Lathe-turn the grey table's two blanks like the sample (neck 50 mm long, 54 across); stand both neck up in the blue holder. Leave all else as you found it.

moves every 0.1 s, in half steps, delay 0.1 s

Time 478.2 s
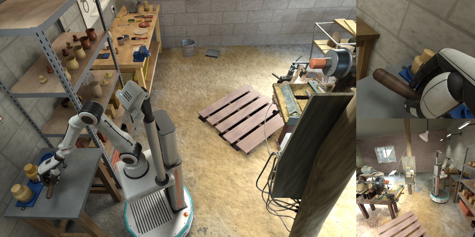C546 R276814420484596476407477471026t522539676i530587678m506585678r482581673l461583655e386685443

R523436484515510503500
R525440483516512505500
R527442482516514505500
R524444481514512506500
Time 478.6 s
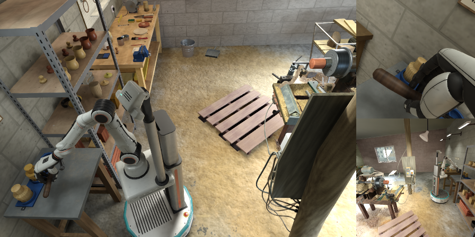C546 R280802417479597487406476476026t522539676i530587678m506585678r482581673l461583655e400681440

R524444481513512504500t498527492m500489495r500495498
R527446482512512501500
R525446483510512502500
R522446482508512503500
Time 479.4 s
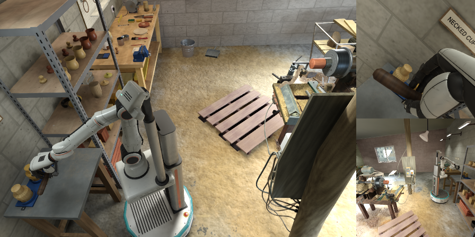C546 R290777411475597504403475493026t522539676i530587678m505585678r482581673l461583655e427681444

R521444485501514493500
R520442486500514491500
R520444486497514490500
R518442486497514490500t497526492m501488494
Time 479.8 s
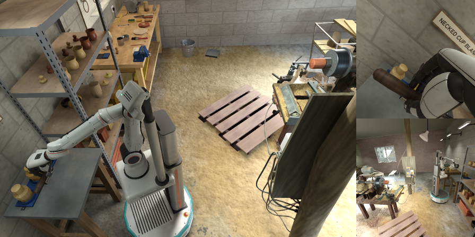C546 R296764407481598506402481505026t522539676i530587678m505585678r482581673l461583655e433682449

R518442486496514488500
R518444486493516486500
R516444487492516484500
R514444488492514484500
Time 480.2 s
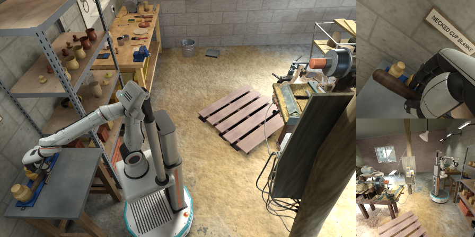C546 R301754404489599503402489516026t521538676i530586678m506585678r482581673l461583655e433682450

R512452492493512486500
R510462493494510488500
R504478495
R500492500501502497500
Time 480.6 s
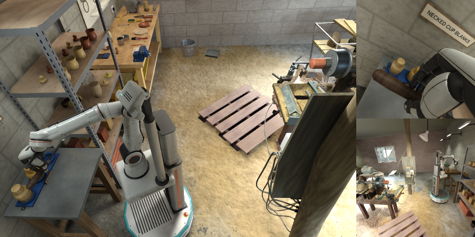C546 R304744402498600498403499525026t521538676i530586678m506585678r482581673l461583655e430681449

hold
hold
hold
hold
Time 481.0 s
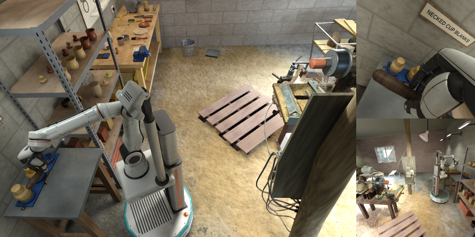C546 R304744402499600499403499525026t521538676i530586678m506585678r482581673l461583655e430681448

R499500503
R497500504
hold
hold
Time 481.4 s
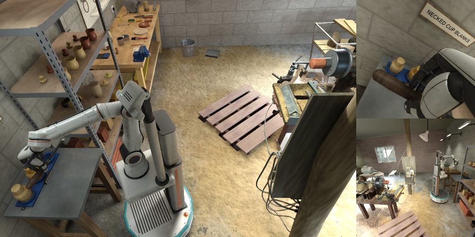C546 R303744402499600499403499525026t521538676i530586678m506585678r482581673l461583655e429681448

hold
hold
hold
hold
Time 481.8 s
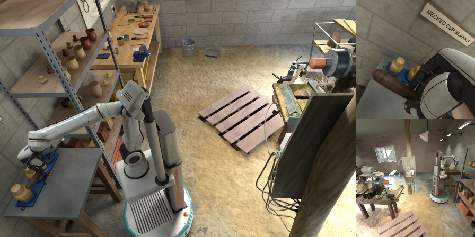C546 R303744402499600499403499525026t521538676i530586678m506585678r482581673l461583655e429681448

B499500503
B496500508
B493500514
B490500519
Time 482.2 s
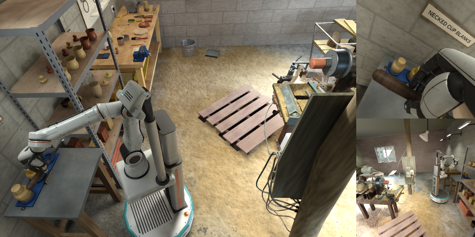C546 R306745400499600499403499523026t521538676i530586678m506585678r482581673l461583655e431681449

B488500524
B486501530
B483501536
B480500541
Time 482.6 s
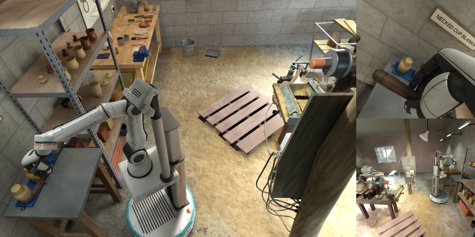C546 R314744393499600498401499516026t521538676i530586678m506585678r482581673l461583655e434681451

B478499546
B476500551
B474500555
B471500559
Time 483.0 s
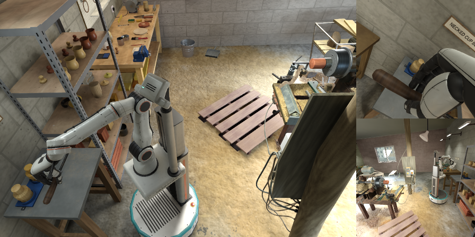C546 R335745380499600498400499499026t521538676i530586678m506585678r482581673l461583655e445681457

B470499562
B468499567
Rt496527492i499486495r501495498 B467499570
B465499573
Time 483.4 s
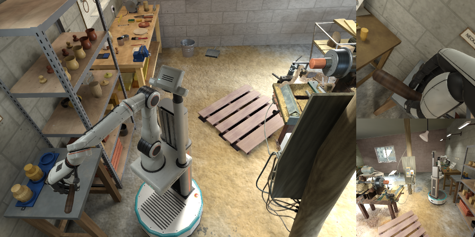C546 R363744369499600498402499479026t521538676i530586678m506585678r482581673l461583655e454681467

B463499576
B462499578
B461499581
B461499583
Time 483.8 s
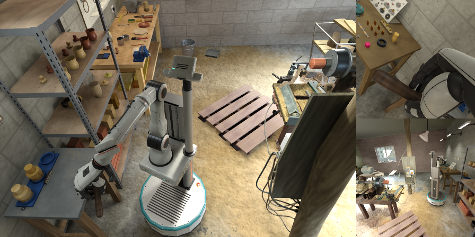C546 R398744364500600498410499456026t521538676i530585677m506585678r482581673l461583655e463681481

B461498582
B459498585
B459499585
B459499586
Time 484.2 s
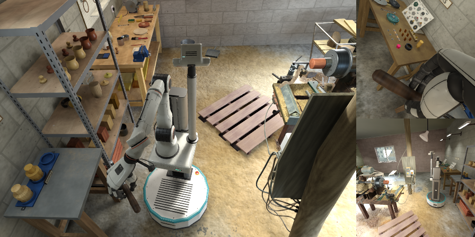C546 R435744368500600498424499435026t521538676i530585677m506585678r482581673l461583655e469681497

B460498585
B459498585
B460499582
B461499582
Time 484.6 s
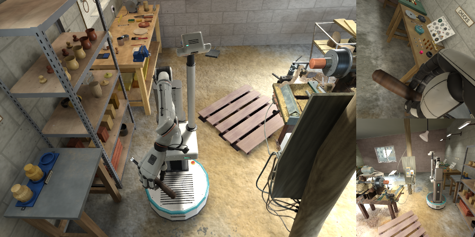C546 R470744381501600498443499418026t521538676i530585677m506585678r482581673l461583655e470681515

B462498581
B462498579
B463499576
B464499575
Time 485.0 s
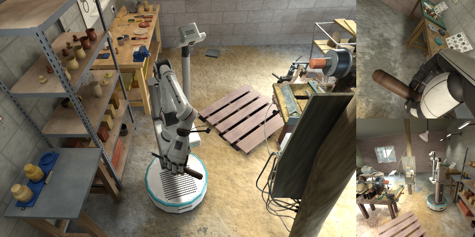C546 R500744401501600499465499406026t521538676i530585677m506585678r482581673l461583655e467681531

B467499570
B468499567
R497498499502500499500 B470500563
R498498501 B472500559
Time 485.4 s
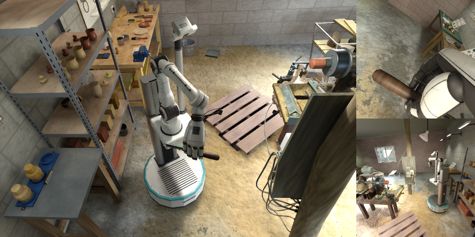C546 R520744423501600499485499401026t521538676i530585677m506585678r482581673l461583655e461681544

Rt498527493i499487496r501494497 B474500555
B476500549
B478500546
B480500541
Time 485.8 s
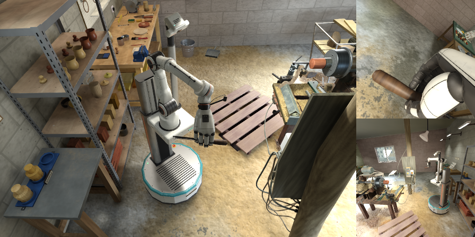C546 R532744443502600500500500400026t521537677i529585677m506584678r482580672l461583655e455681552

Rt498528492i500488496r501496498 B483500536
B486500530
B488500525
B491500520
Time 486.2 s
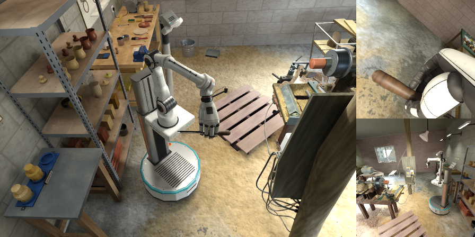C546 R538744456502600500510500401026t520537677i530585678m506585678r482581672l461583655e451681557

B494500513
B496500507
B499500504
B503501506
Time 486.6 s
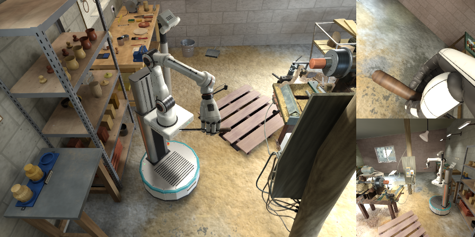C546 R539744459502600500513500401026t520537677i530585678m506585678r482581672l461583655e450681559

B509502512
B514503520
B519503528
B524504536
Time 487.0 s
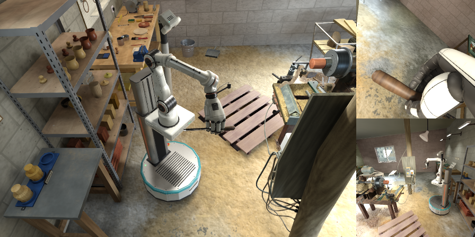C546 R547744461502600500517500402026t520537677i530585678m506585678r482581672l461583655e453681557

B529506543
B533507549
B537508556
B541508562
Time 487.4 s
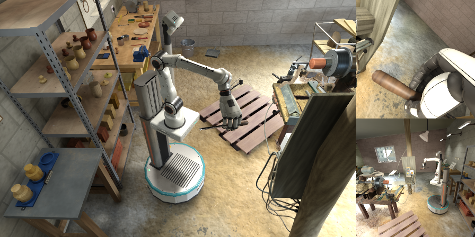C546 R576744470502600500533500406026t520537677i530585678m506585678r482581672l461583655e467681549

B544509567
B547510571
B550511574
Rt499528492r501496499 B552512577
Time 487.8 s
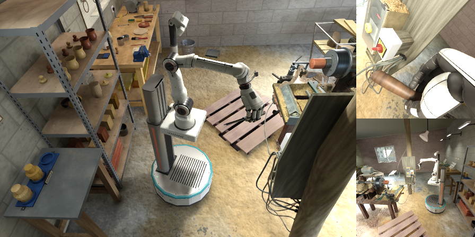C546 R610744489502600501552500415026t520537677i530585678m506585678r482581672l461583655e488681542

B552513579
B553513582
B555513583
B555512583
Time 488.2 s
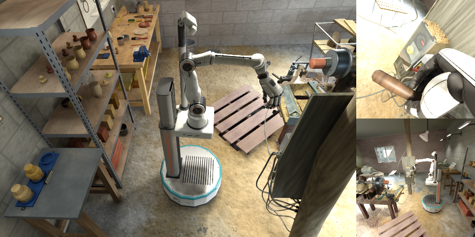C546 R644744519501600501572500430026t521537677i530585678m506585678r483581673l461583655e512681541

B554512582
B553512580
B551512577
B550512575
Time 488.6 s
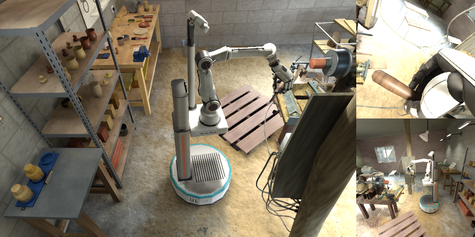C546 R669744557501600501587500450026t521537677i530585678m506585678r483581673l461583655e536681546

B546510570
B544509567
B540509562
B537508555
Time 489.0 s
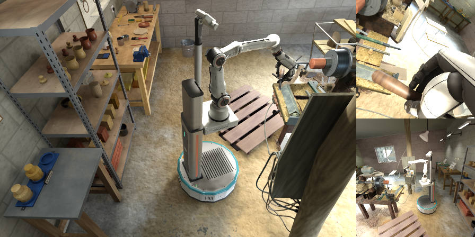C546 R683744592501600502595500469026t521537677i530585678m506585678r483581673l461583655e554681554

B532507548
B528505542
Rt500528492 B524504536
B518503527
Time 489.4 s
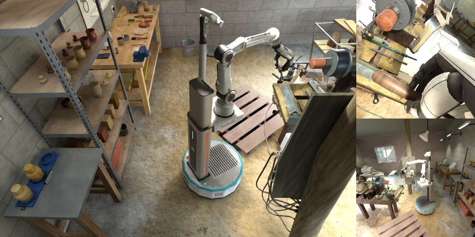C546 R687744613501600501598500480026t521537677i530585678m506585678r483581673l461583655e563681559

B513502520
B508501512
hold
hold
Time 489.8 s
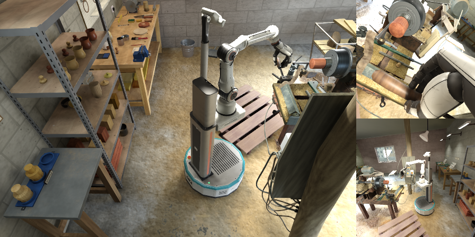C546 R688745623500600501599500485026t521537677i530585678m506585678r483581672l461583655e568681563

hold
hold
B507502501
B520506502
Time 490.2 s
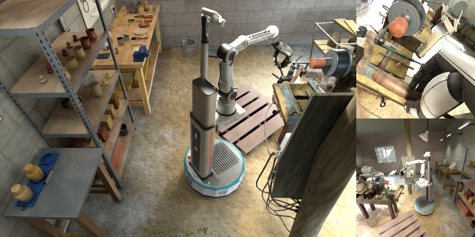C546 R688744623501600502599500486026t521537677i530585678m506585678r483581672l461583655e569681564

B533510503
B538511504
B533510504
B519506502
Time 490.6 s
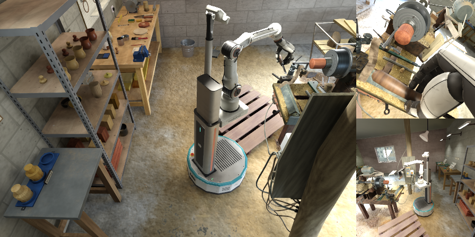C546 R698745635500600502599500486026t521537677i530585678m506585678r483581672l461583655e576681572

hold
hold
hold
hold
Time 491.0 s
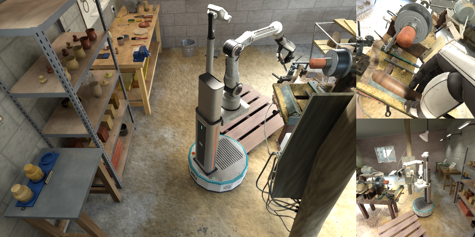C546 R699744637501600502599500487026t521537677i530585678m506585678r483581672l461583655e580681576

hold
hold
hold
hold
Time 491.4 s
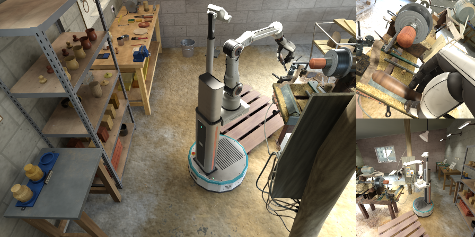C546 R699744637500600502599500487026t521537677i530585678m506585678r483581672l461583655e580681576

hold
Rt501529491r500496498
R508500512497498499500
R523504533496496497500
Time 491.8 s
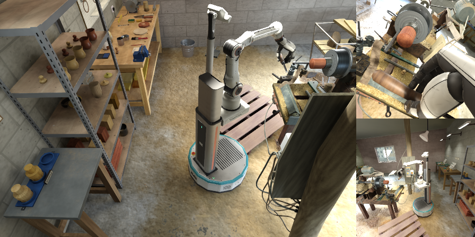C546 R699744637501600502599500487026t521538677i530585678m506585678r483581672l461583655e580681576

R541508558494494496500
R553512574491492496500
R560514586492490493500
R562514587495490491500
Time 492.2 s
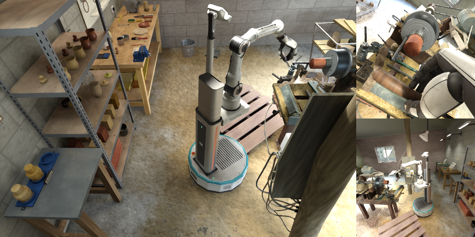C546 R711747653504600496600496493026t522538677i530586678m506585678r482581672l461583655e595680587

R562514587496490488500
R559512585496492488500
R560512586498492487500
R560512586499492485500t499528492
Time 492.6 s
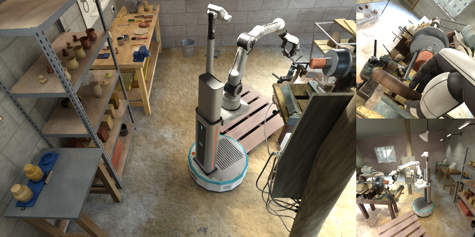C546 R725751672511599492599489500026t522538677i530586678m506585678r482581672l461583655e609682601

R560512584499494485500
R559512585501494484500
R560512584503494483500
R560512584503494483500
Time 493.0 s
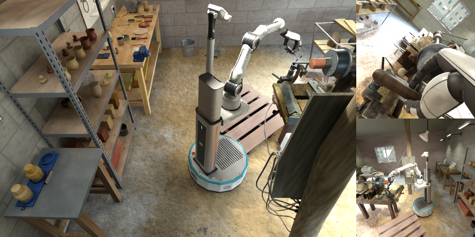C546 R739755691522597492598479504026t522538677i530586678m506585678r482581672l461583655e621689615

R560510584503494483500
R560512582504494482500
R559514576505494484500
R559518564505494484500
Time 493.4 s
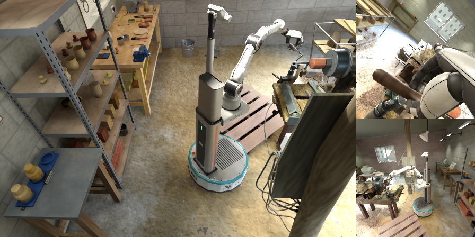C546 R751758708531595494595470508026t522538677i530586678m506585678r482581672l461583655e629697625

R557526545504496487500
R557534527504498489500
R556540509
R554546495500498496500
